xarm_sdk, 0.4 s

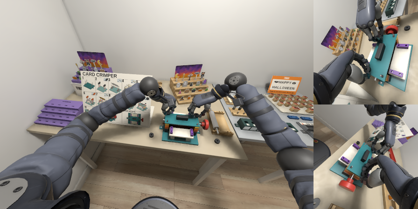R 543 -92 114, 0 0 -100, -13 99 0, 18, tips 17 30 124, 24 63 125, 6 63 125, -10 40 62, -21 39 56. L 527 59 113, -1 0 -100, -81 59 1, 17, tips 13 -31 123, 24 -63 125, 6 -62 124, -9 -40 60, -21 -40 54. Base. Camera 130 21 522, 72 18 -67, 25 -97 0
right.set_servo_cartesian([543.4, -91.9, 113.8, -179.7, 0.1, -172.6])
right.set_gripper_position(159)
right.move_thumb(17.4, 30.1, 124.3)
right.move_index(23.5, 62.8, 124.8)
right.move_middle(6.2, 63.3, 124.9)
right.move_ring(-9.8, 39.9, 62.1)
right.move_little(-20.7, 39.0, 55.9)
left.set_servo_cartesian([526.9, 59.0, 112.7, 179.7, -0.4, -125.9])
left.set_gripper_position(149)
left.move_thumb(13.4, -31.0, 123.3)
left.move_index(23.9, -63.3, 124.6)
left.move_middle(6.1, -62.4, 123.6)
left.move_ring(-9.5, -40.0, 59.5)
left.move_little(-21.0, -39.8, 54.1)
base.move(0.0, 0.0, 0.0)

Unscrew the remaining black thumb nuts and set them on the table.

right.set_servo_cartesian([544.5, -91.4, 114.6, -179.9, -0.1, -150.9])
right.set_gripper_position(227)
right.move_thumb(17.0, 25.4, 124.5)
right.move_index(24.3, 67.0, 124.8)
right.move_middle(6.9, 67.5, 124.9)
right.move_ring(-10.2, 39.9, 63.0)
right.move_little(-21.2, 39.4, 56.9)
left.set_servo_cartesian([527.9, 57.1, 113.6, 180.1, -0.1, -104.6])
left.set_gripper_position(222)
left.move_thumb(13.9, -26.6, 123.6)
left.move_index(23.6, -67.7, 124.7)
left.move_middle(6.1, -66.5, 123.8)
left.move_ring(-9.5, -40.6, 61.0)
left.move_little(-20.8, -39.0, 55.6)
base.move(0.1, 0.0, 0.0)
